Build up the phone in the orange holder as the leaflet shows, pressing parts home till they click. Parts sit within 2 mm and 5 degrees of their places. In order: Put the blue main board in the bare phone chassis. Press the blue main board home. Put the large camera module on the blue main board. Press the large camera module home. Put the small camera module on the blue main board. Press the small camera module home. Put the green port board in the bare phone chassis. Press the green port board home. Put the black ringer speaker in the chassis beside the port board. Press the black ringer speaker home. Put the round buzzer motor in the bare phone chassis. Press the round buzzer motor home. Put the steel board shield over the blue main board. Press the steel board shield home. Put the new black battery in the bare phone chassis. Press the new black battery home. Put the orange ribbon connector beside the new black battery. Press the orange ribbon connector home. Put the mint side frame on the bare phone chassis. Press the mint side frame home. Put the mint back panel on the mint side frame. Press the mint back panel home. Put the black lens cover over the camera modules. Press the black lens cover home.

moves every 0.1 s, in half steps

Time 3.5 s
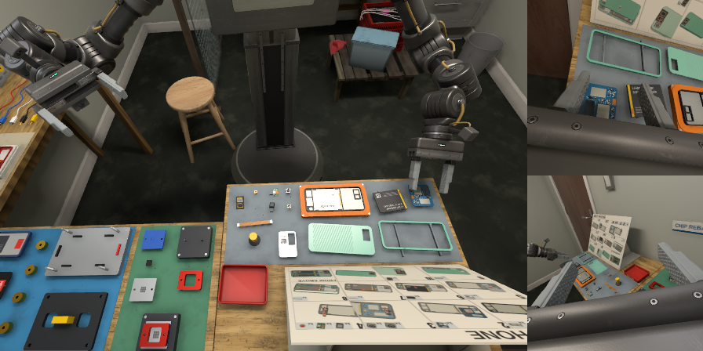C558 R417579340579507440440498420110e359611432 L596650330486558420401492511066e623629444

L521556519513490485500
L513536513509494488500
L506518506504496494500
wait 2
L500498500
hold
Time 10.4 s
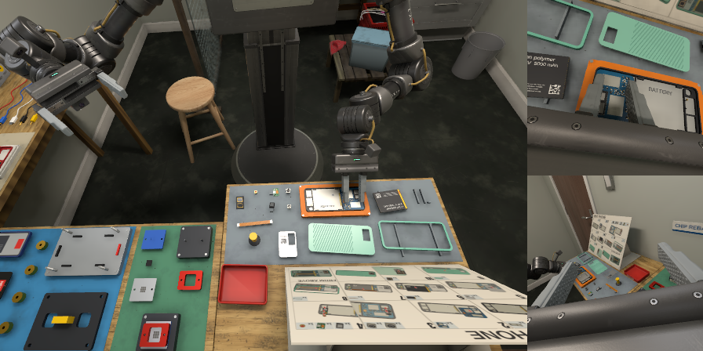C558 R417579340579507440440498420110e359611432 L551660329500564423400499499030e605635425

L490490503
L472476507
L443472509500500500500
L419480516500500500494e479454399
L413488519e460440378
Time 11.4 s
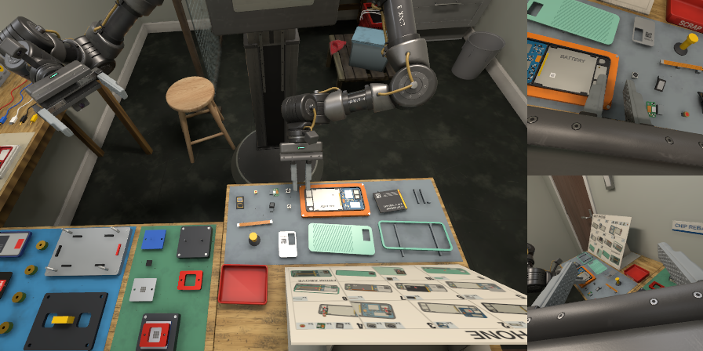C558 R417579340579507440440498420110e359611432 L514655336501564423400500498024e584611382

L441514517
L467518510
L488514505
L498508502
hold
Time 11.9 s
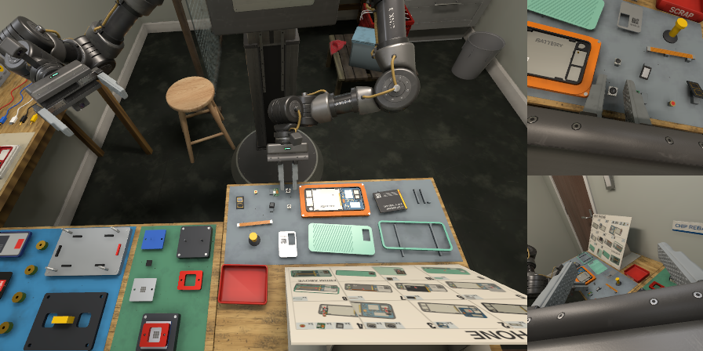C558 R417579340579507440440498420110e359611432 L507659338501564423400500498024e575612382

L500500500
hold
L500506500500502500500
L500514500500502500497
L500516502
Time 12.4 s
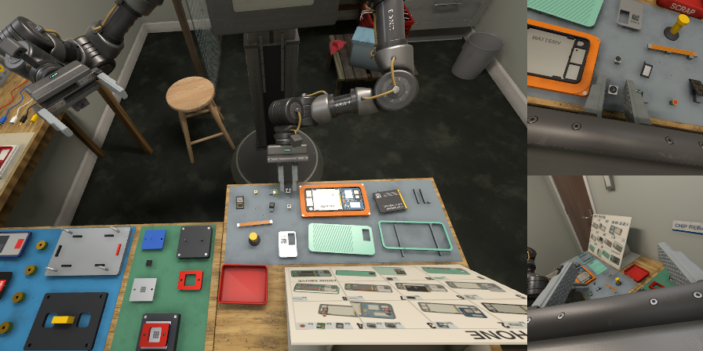C558 R417579340579507440440498420110e359611432 L507660338501564423400500499024e576615384

hold
L500502500500500500497
hold
L502500500500500500497
hold
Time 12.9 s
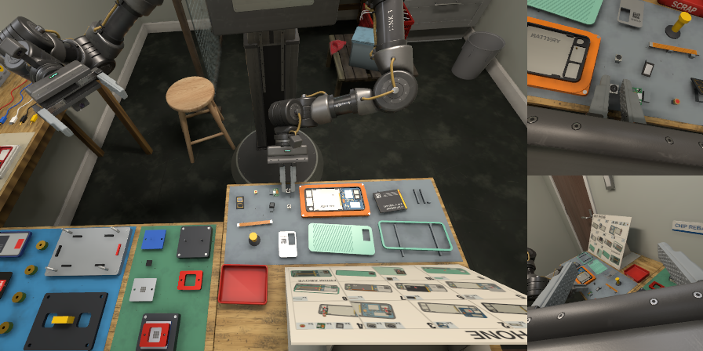C558 R417579340579507440440498420110e359611432 L507661338501564423400500499015e576615384

L500498500500500500497
hold
L500500500500500500497
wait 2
L500500500500500500496
L500500500500500500508
hold
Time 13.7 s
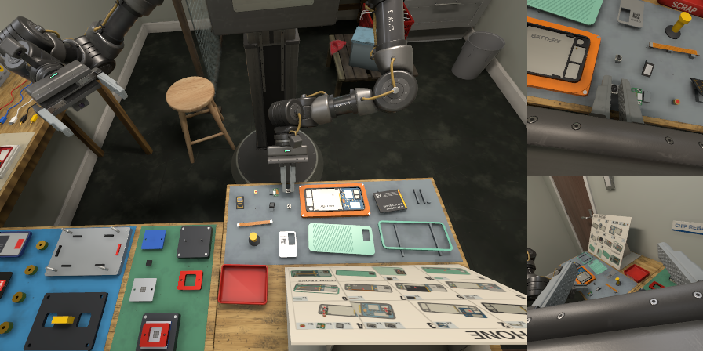C558 R417579340579507440440498420110e359611432 L507661338501564423400500499012e576615384

hold
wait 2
L504486500
L512474501
L536470498
L562472497
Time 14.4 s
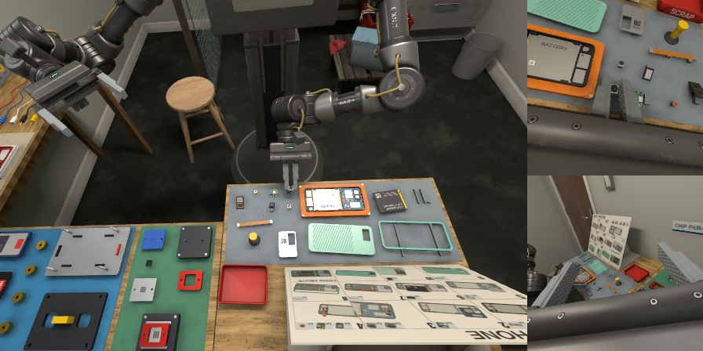C558 R416579340579507440440498420110e359611432 L510657338501564423400500499012e579611381

L584478494e580482508
L596486495e589500529
L596494495e593526557
L592498495e593554589
L587502493498500500500e580574620
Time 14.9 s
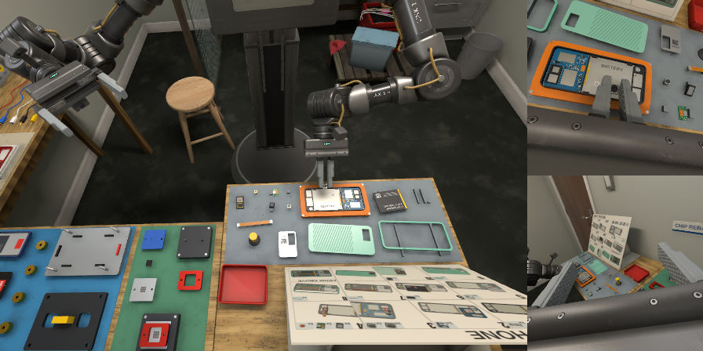C558 R417579340579507440440498420110e359611432 L535653337501565424400500499012e603615394

L581504492e559578635
L574506494e541566630
L566510495e524554613
L552514497e510536585
L532516498
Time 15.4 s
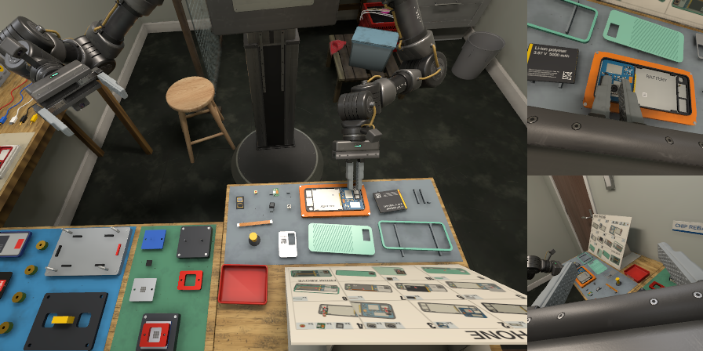C558 R417579340579507440440498420110e359611432 L552655336500564424400500499012e612631425

L516514497
hold
L500502500
hold
hold
L500506502
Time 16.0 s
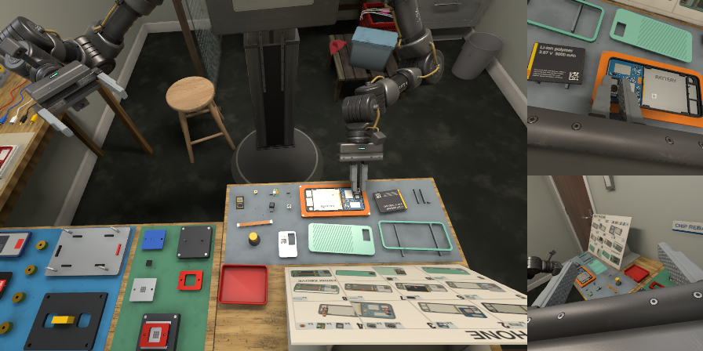C558 R417579340579507440440498420110e359610432 L555657335500564423400500499012e613632427

L500512502500498500510
L500510500500498500505
hold
hold
hold
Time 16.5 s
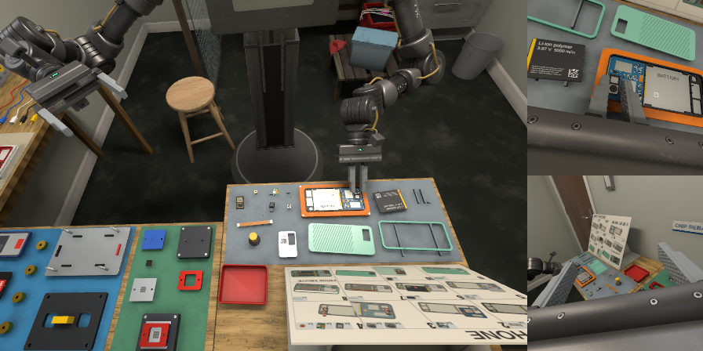C558 R417579340579507440440498420110e359610432 L555659336501564423400500498017e613631427

L500496500
L500490500
hold
hold
hold
L502500500500500500483
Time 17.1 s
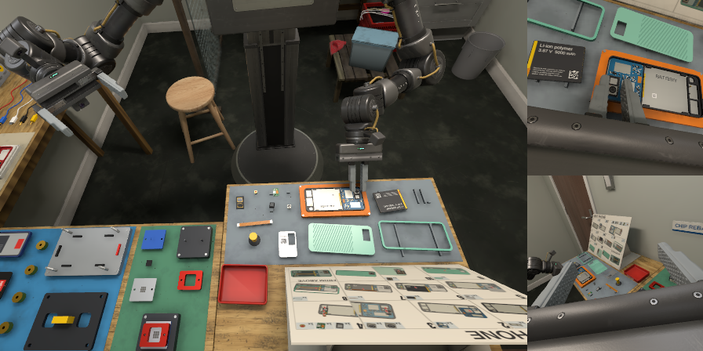C558 R417579340579507440440498420110e359610432 L555658336501564423400500498017e613631427

hold
hold
hold
hold
hold
L500502500
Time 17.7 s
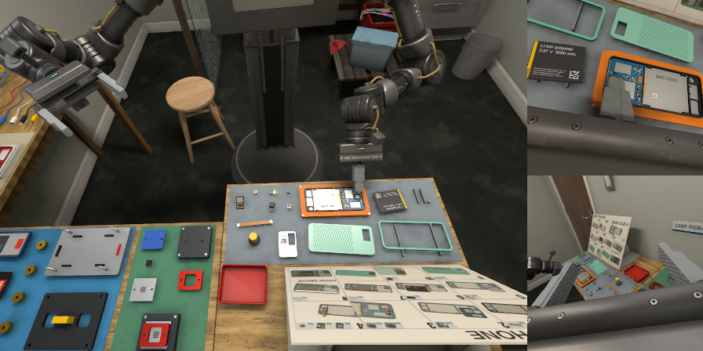C558 R417579340579507440440498420110e359610432 L555658336501564423400500499000e613631427

L500508500
L502512500
L502512500
L502514502
hold
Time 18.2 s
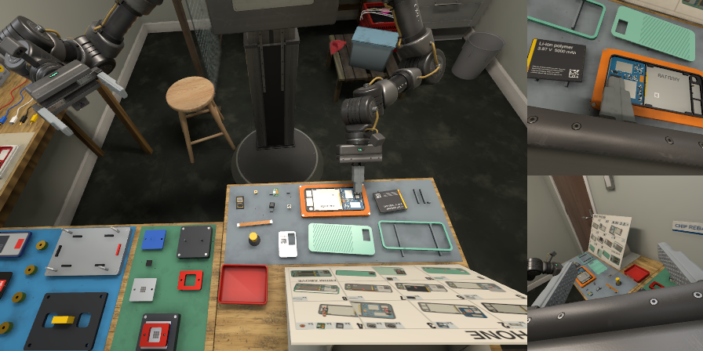C558 R417579340579507440440498420110e359610432 L555659336501563423400500499000e613631427

hold
hold
L486494499
L466480494500500500500
L435474485496500500500
L409482481496502500521
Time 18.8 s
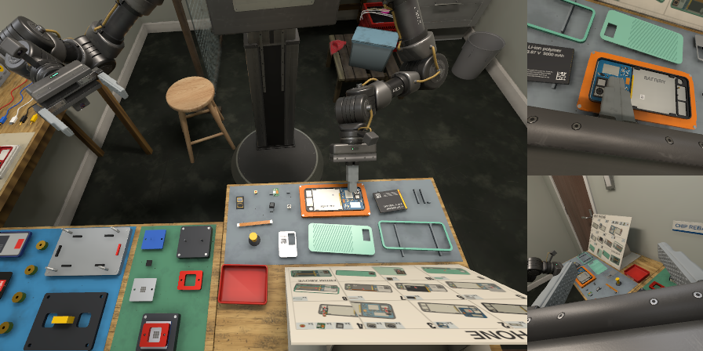C558 R417579340579507440440498420110e359611432 L548656334501563422400499499000e610629417

L399490481496502500500e437446368
L395496480496500500500
L397498479496500498500
L397504483496500500500
L405506483496500500500
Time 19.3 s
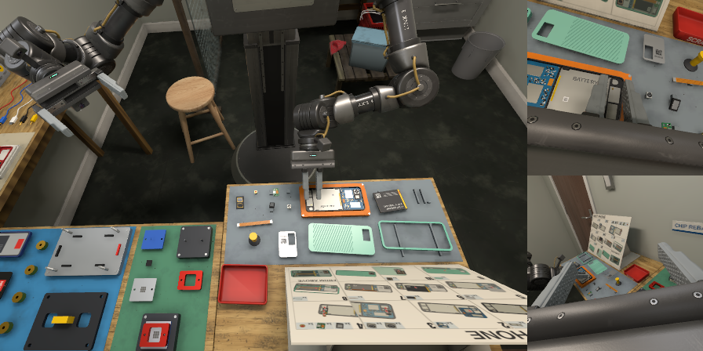C558 R417579340579507440440498420110e359611432 L520655328501559419400500499021e588619390

L417510488
L446516493498502500500e447522511
L474518497
L492512500
hold
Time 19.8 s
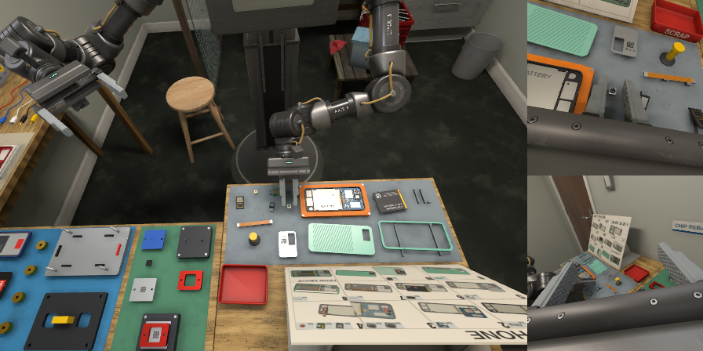C558 R417579340579507440440498420110e359610432 L507658326500558418400500500021e575623391

hold
hold
L500510500
L502518498500498500497
L502514500
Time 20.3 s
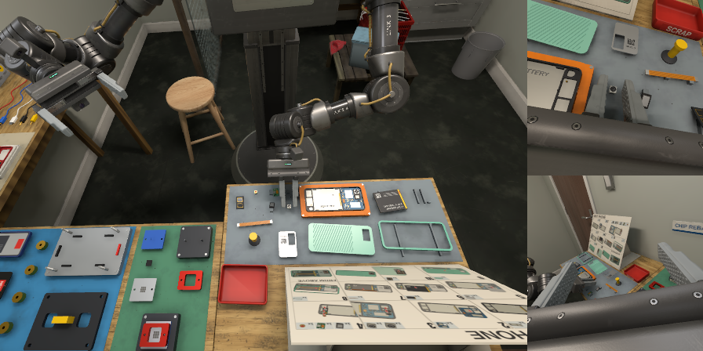C558 R417579340579507440440498420110e359611432 L507661326501558418400500499021e574624392

hold
L500500500500500500497
hold
L500500500500500500497
hold
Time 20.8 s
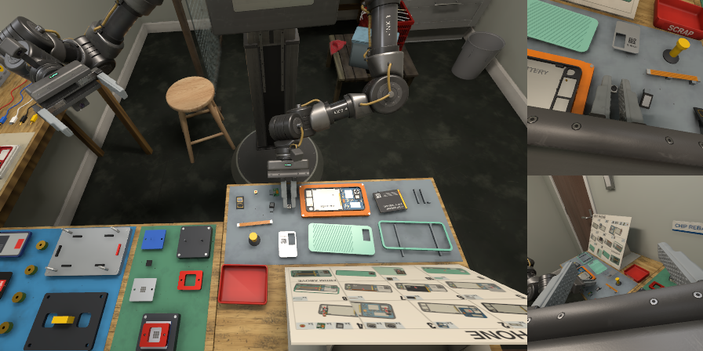C558 R417579340579507440440498420110e359610432 L507661326501558418400500499012e574624392

L500500500500500500497
hold
hold
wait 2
L504486500
L512474501
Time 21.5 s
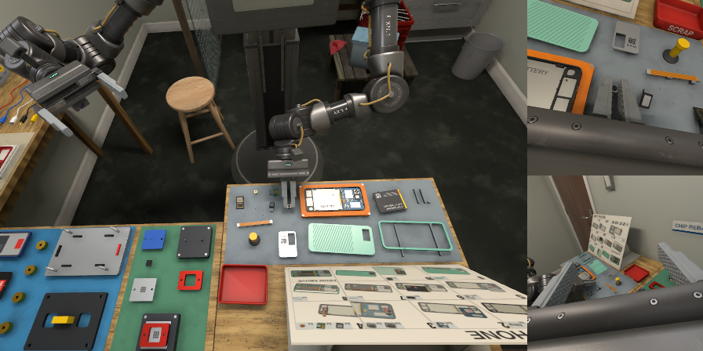C558 R417579340579507440440498420110e359610432 L507660326501558418400500499009e574623392

L538468504
L564472509
L586478511
L594486511e589494525
L598492511e592508545
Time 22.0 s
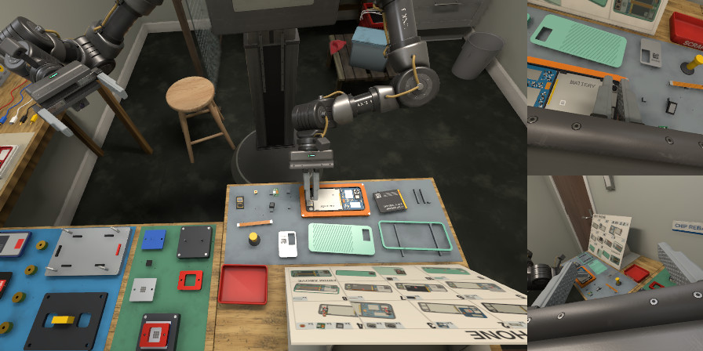C558 R417579340579507440440498420110e359610432 L525653328501558418400500499009e592617391

L597498513
L596502511
L596506511
L582510510
L564512507
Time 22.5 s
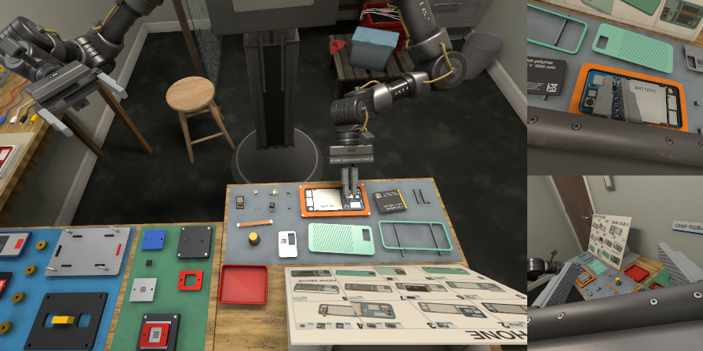C558 R417579340579507440440498420110e359611432 L550654331501558418400500499009e615620409

L538516504
L518516501
L506510500
hold
hold
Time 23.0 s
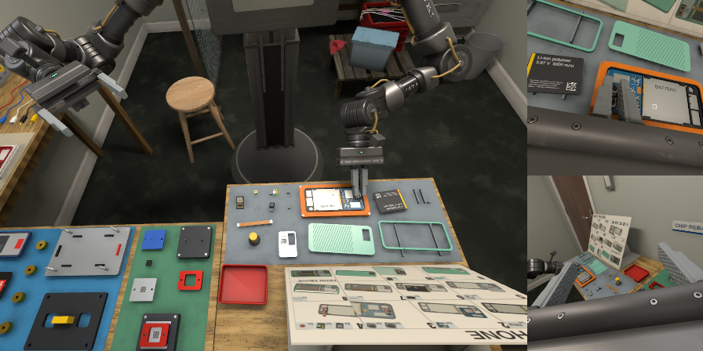C558 R417579340579507440440498420110e359611432 L555657332501558418400500499009e620620414

hold
L498506500
L498512500502498502500
L500510502
L500504500500500500500
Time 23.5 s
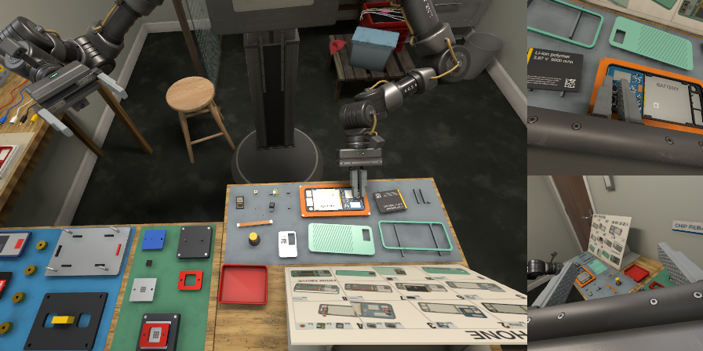C558 R417579340579507440440498420110e359611432 L555659332501558419400499498009e619621415

L500500500
hold
L500500500500500500504
hold
hold
hold
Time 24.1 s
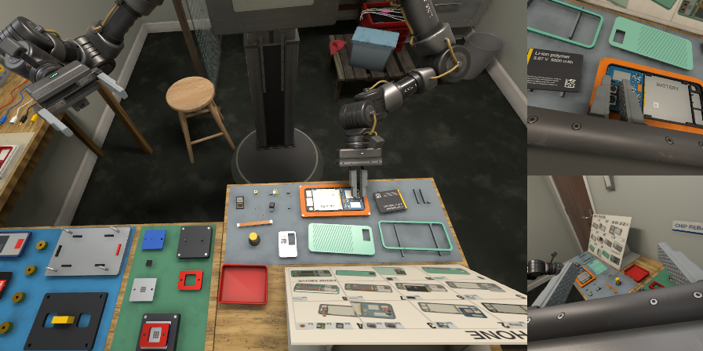C558 R417579340579507440440498420110e359611432 L555659332501558419400500498013e619621415

hold
L500496500
L500490500
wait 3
L500500500500500500487
hold
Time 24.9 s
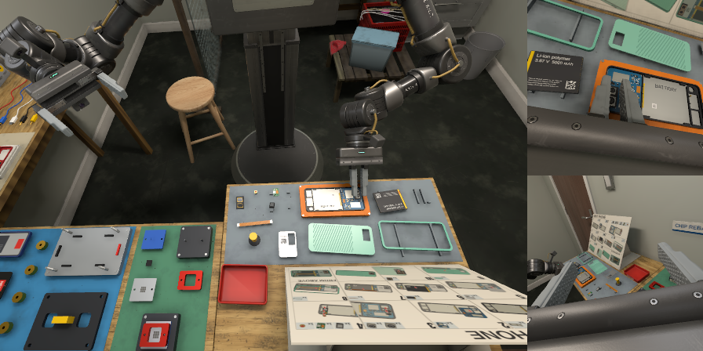C558 R417579340579507440440498420110e359611432 L555658332501558419400500498013e619620414

hold
hold
hold
hold
L500502500
L502506500
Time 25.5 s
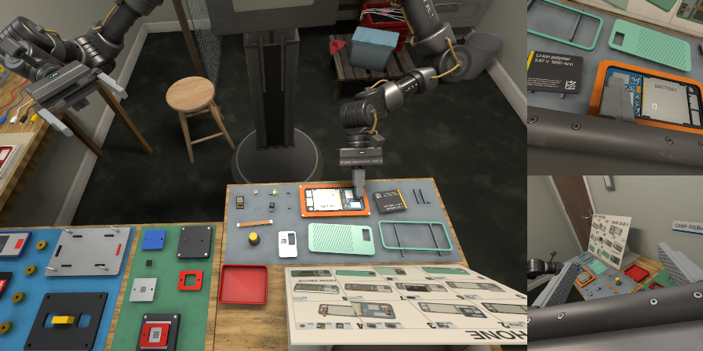C558 R417579340579507440440498420110e359611432 L555658332501558418400500498000e619620414

L502508500
L502510500
L502512502
L502514502
L502516502
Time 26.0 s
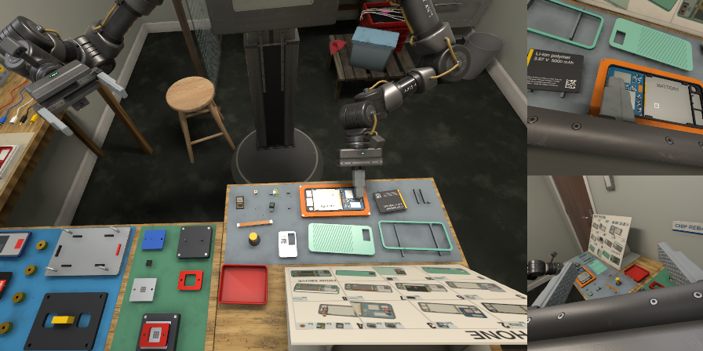C558 R417579340579507440440498420110e359611432 L555659332501557418400499498000e619621415

hold
hold
hold
L488498503502510500500
L474484503502522500500
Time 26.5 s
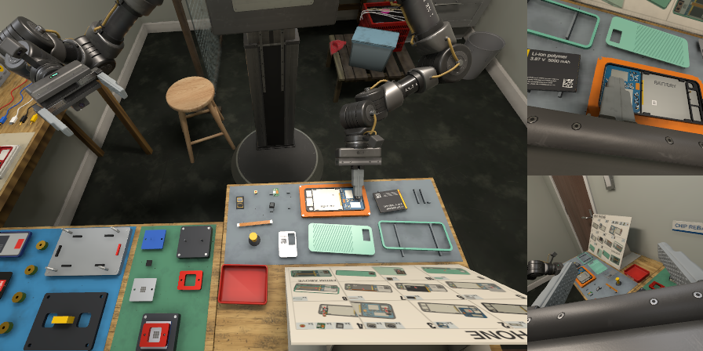C558 R417579340579507440440498420110e359611432 L553658332497557418400499504000e620620415

L462478502500530500500
L454484506500534500536
L449492509500536500500
L450496507500536500500
L450496507500536500500
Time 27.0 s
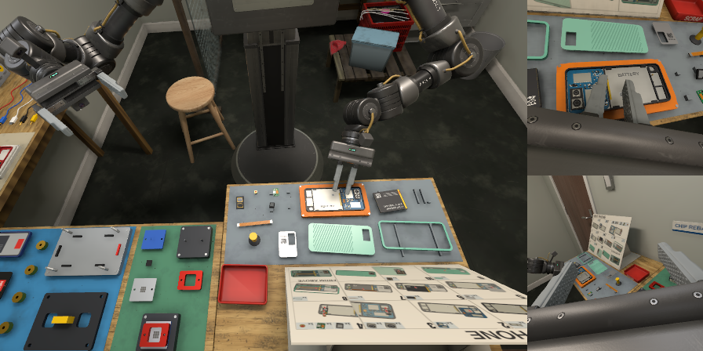C558 R417579340579507440440498420110e359611432 L541655334472556422406500534029e624616414

L452496505502538500500
L452498507502538500500
L450500507500536500500
L448500507500536500500
L450498507500538500500
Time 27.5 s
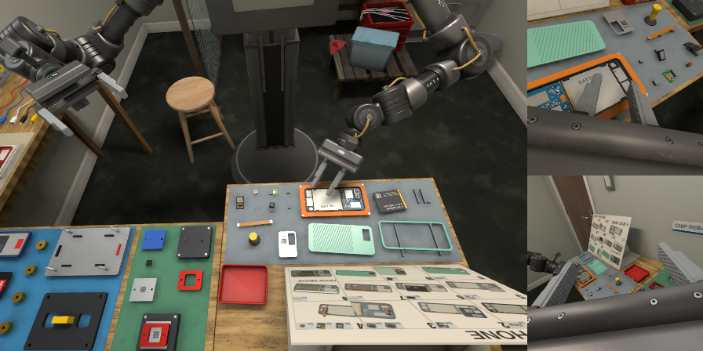C558 R417579340579507440440498420110e359611432 L529655335450557435421500561036e623611408

L452500507502538500500
L452500507502536500500
L452500507500536500500
L452502507500536500500
L452502507500536500500
